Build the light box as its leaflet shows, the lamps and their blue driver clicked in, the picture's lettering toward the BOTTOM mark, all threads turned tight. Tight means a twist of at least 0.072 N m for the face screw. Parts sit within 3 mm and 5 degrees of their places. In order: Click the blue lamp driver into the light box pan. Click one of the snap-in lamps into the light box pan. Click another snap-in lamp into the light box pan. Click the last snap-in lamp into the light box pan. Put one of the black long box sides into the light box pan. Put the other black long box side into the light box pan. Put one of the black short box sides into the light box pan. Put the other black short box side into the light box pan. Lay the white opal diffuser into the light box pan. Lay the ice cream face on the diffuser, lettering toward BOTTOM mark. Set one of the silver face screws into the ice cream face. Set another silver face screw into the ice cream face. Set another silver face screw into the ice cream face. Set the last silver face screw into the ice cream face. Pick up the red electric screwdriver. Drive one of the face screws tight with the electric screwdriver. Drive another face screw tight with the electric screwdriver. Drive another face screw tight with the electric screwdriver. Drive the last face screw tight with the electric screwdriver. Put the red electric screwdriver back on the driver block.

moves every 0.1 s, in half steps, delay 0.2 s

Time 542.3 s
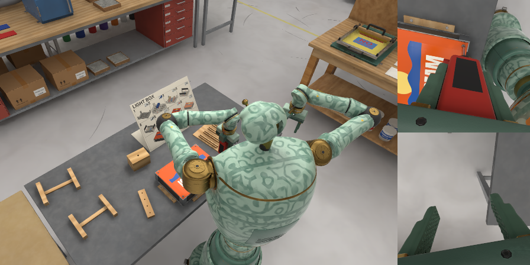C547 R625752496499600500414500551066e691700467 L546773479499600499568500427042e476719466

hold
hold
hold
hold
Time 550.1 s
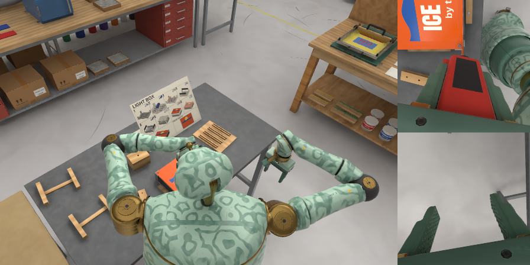C547 R592752424499600500430500571066e649700379 L496769430500600500551500414042e423716427

hold
L504508501
L507520502
L507520502
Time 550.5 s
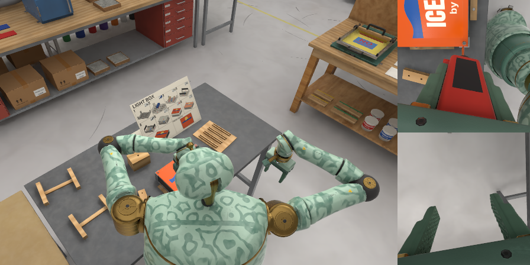C547 R593752424499600500430500571066e649700379 L496770430500600500551500414042e424716427

L504514499
L499510498
L499510498
L500510500
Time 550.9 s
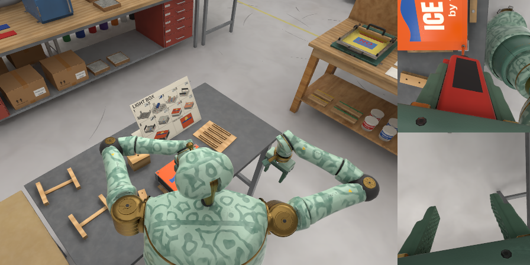C547 R593752424499600500430500571066e649700379 L497773430500600500551500414042e425718428

hold
hold
hold
L497510499
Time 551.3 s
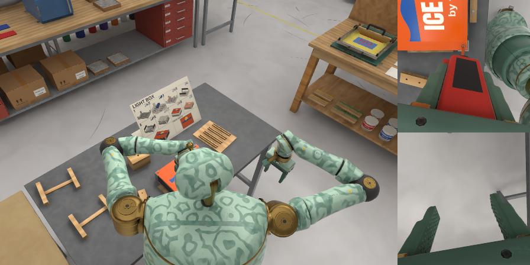C547 R593752424499600500430500571066e649700379 L497773430500600500551500414042e425718428

hold
hold
hold
L499510498
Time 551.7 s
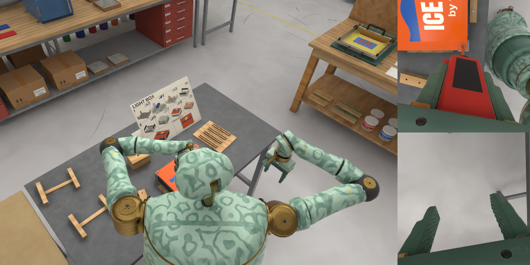C547 R593752424499600500430500571066e649700379 L497774430500600500551500414042e425719428

hold
hold
hold
hold
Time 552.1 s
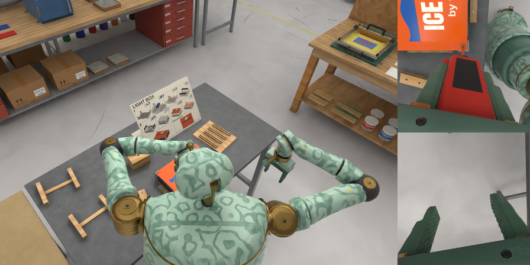C547 R593752424499600500430500571066e649700379 L497774430500600500551500414042e425719428

L500510500
hold
hold
hold
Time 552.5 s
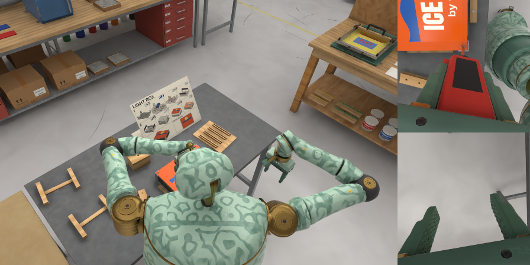C547 R593752424499600500430500571066e649700379 L497774430500600500551500414042e425719428

hold
hold
hold
hold
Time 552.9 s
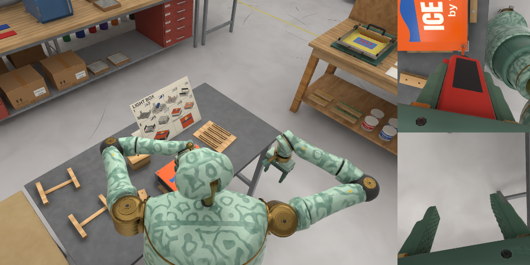C547 R593752424499600500430500571066e649700379 L497774430500600500551500414042e425719428

hold
L497508499
hold
hold
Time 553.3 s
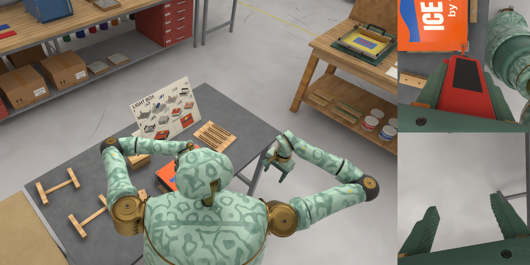C547 R593752424499600500430500571066e649700379 L497774430500600500552500414042e425719428

hold
hold
hold
L499510498
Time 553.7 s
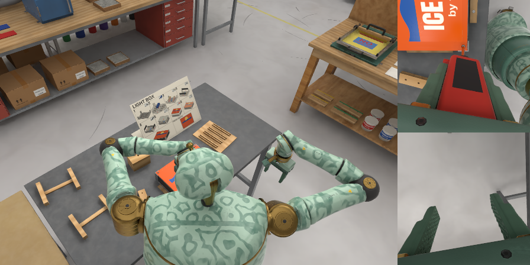C547 R593752424499600500430500571066e649700379 L497774430500600500552500415042e425719428

hold
hold
hold
L499504498500504500500
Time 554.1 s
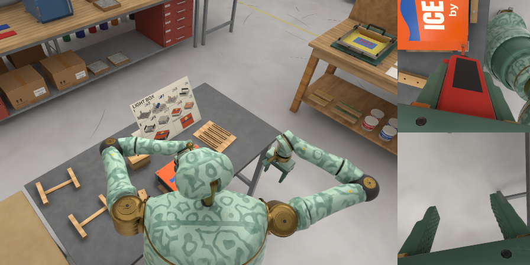C547 R593752424499600500430500571066e649700379 L497774430500600500554500416042e425719428

L499500498500502500500
L499496498500500500500
L499494498
L499492498500498500500
L499490498500496500500
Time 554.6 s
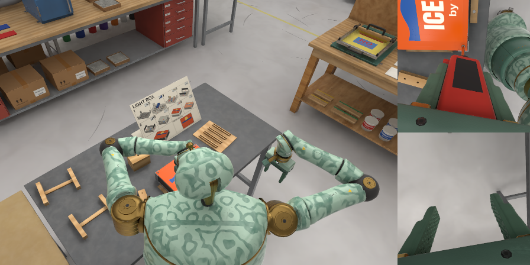C547 R593752424499600500430500571066e649700379 L497774430500600500554500416042e425719428

hold
L500494500
L500496500
hold
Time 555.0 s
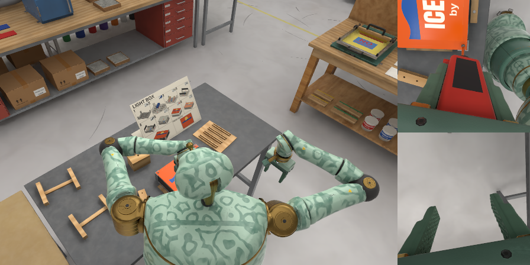C547 R593752424499600500430500571066e649700379 L497773430500600500555500417042e424719428

hold
L474486524500498500500
L447476550
L427480565500496500500
L422492569
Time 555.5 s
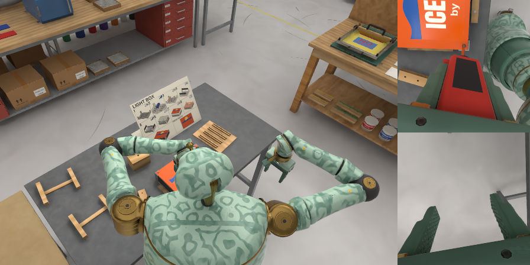C547 R593752424499600500430500571066e649700379 L495772432500600500556500417042e423718427

L421498571501498502500
L421498571501498502500
L421498571
L421500571501498502500
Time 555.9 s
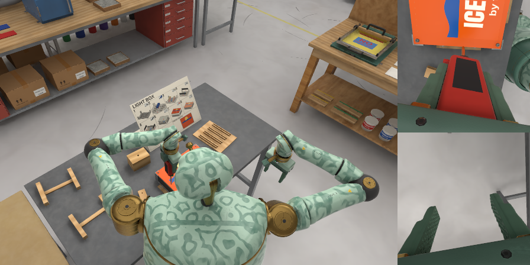C547 R593752424499600500430500571066e649700379 L479770447500600500557500418042e412714421

L423498571501496502500
L423496571
L421498571
L421498571500498500500
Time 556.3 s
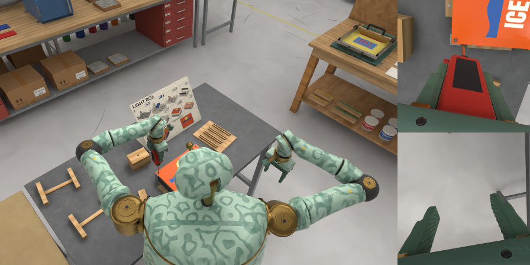C547 R593752424499600500430500571066e649700379 L463770462500600499559499419042e406712417

L423498573
L423498573503498501500
L423498571503496501500
L428496567
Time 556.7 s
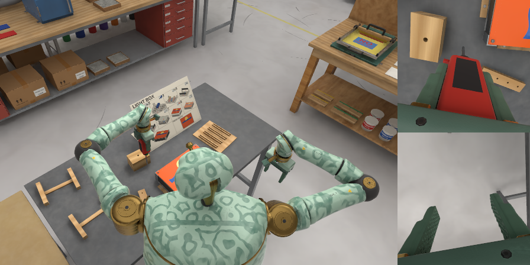C547 R593752424499600500430500571066e649700379 L446770477501600499560499420042e407711418

L455496541
L486496515
hold
L502496499501500502500
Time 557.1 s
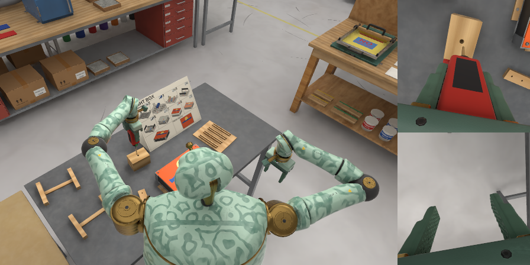C547 R593752424499600500430500571066e649700379 L432770490501600499561499421042e412711421

L502500499
L508506506499500503500
L516512509
L513516506
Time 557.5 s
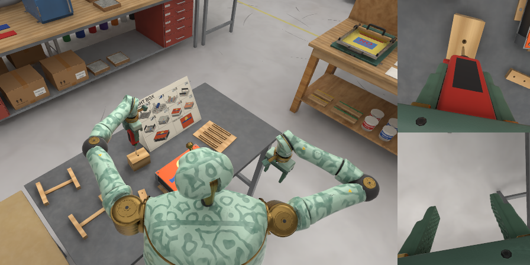C547 R593752424499600500430500571066e649700379 L432770491500600500561500421042e412711421

L505514503501500502500
L499508498
hold
hold
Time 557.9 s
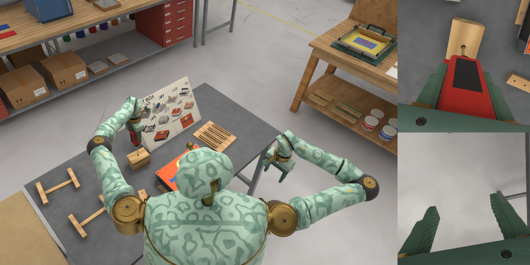C547 R593752424499600500430500571066e649700379 L434774492499600499561500421042e415713423

hold
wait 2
L500494500
hold
hold
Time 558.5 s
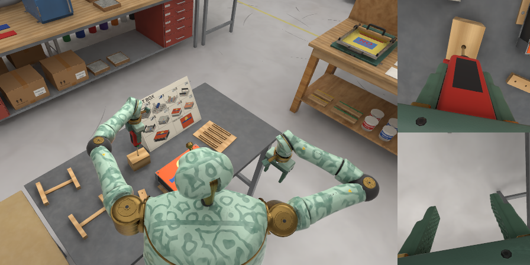C547 R593752424499600500430500571066e649700379 L434774492498600500561501421042e415713423

hold
L499514498
L499530498
L499536498
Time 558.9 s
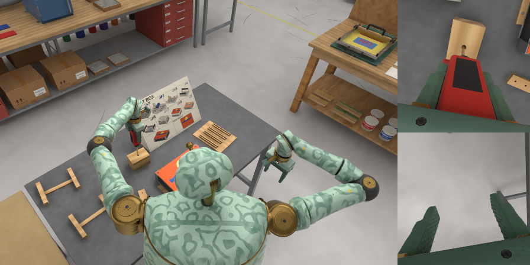C547 R593752424499600500430500571066e649700379 L434774492499600500561501421042e415713423

L501534497
L501534497
L499536498
L499526498
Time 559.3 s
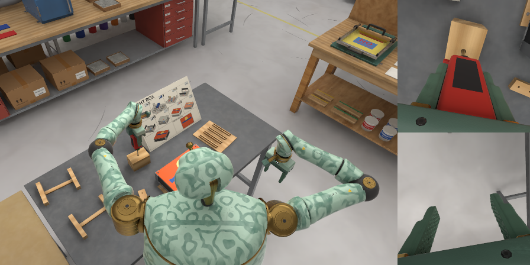C547 R593752424499600500430500571066e649700379 L434782492499600500561501421042e416717423

L501518497
hold
L499500498
hold
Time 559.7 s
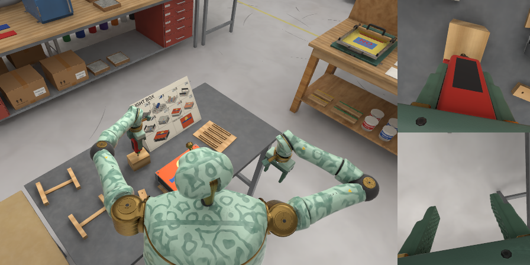C547 R593752424499600500430500571066e649700379 L434788492499600500561501421042e416720424

hold
L499498498500500500531
hold
hold
hold
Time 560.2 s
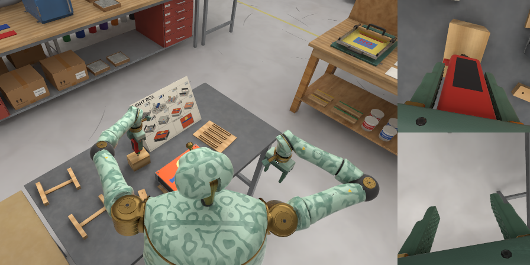C547 R593752424499600500430500571066e649700379 L434788492499600500561501421065e416721424

hold
hold
L500480500
L500448500
L500422500
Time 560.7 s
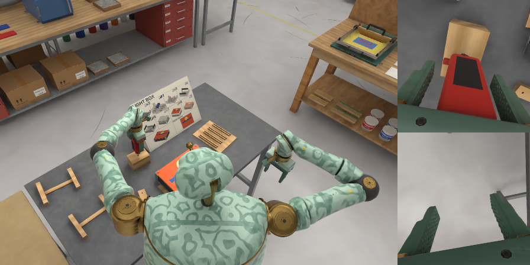C547 R593752424499600500430500571066e649700379 L434788492499600500561500421073e416721424

L500414500
L500414500
L500416500
L499434498
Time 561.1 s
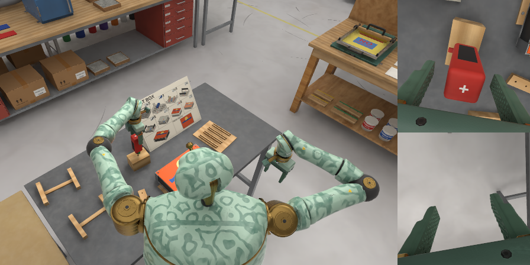C547 R593752424499600500430500571066e649700379 L434772492499600500561501421073e415713423

L499466498
hold
hold
hold
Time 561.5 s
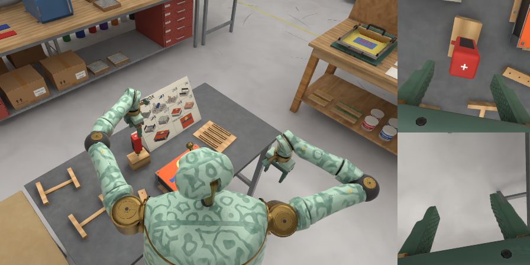C547 R593752424499600500430500571066e649700379 L434761492499600500561501421073e415706423

hold
L501462485e485488488
L503430465
L503438435
L503466410
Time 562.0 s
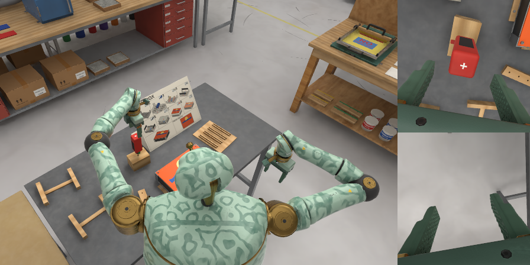C547 R593752424499600500430500571066e649700379 L434758491499600500561501421073e414705422

L504488399499500498500
L505496397
L504498395
L506498394
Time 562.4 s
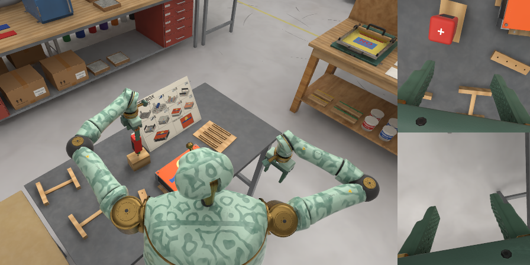C547 R593752424499600500430500571066e649700379 L435750475499600501561501421073e401701412

L506498394
L504498395
L504498395497498497500
L505498397
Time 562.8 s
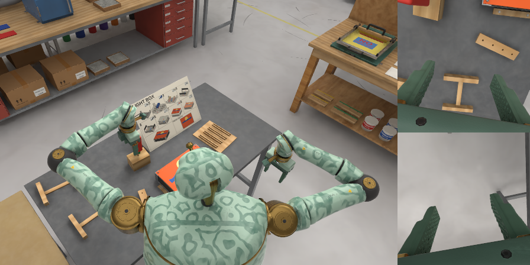C547 R593752424499600500430500571066e649700379 L436750453499600501561501421073e390703398

L506498394499500498500
L506498401
L504500437
L501500477
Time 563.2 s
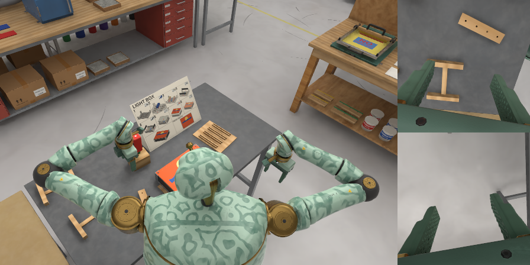C547 R593752424499600500430500571066e649700379 L437750431500600501561501421073e382705385

hold
hold
hold
hold
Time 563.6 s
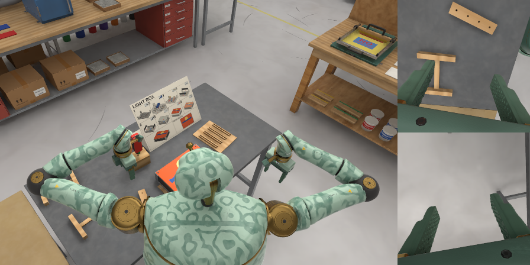C547 R593752424499600500430500571066e649700379 L437750423500600501561501421073e380706380

hold
hold
hold
hold
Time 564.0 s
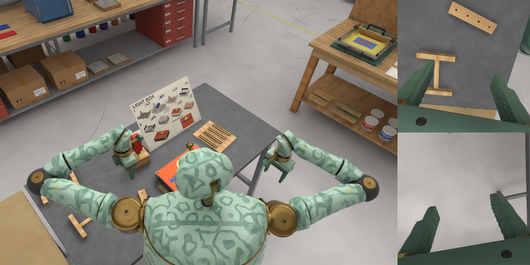C547 R593752424499600500430500571066e649700379 L437750423500600500561500421073e380706380

hold
hold
hold
hold
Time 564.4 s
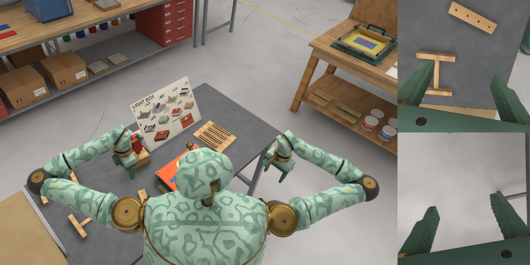C547 R593752424499600500430500571066e649700379 L437750423500600500561500421073e380706380

hold
hold
hold
hold
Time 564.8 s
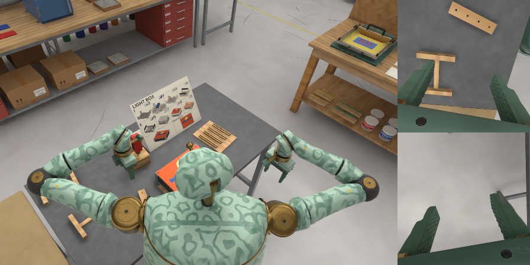C547 R593752424499600500430500571066e649700379 L437750423500600500561500421073e380706380

done
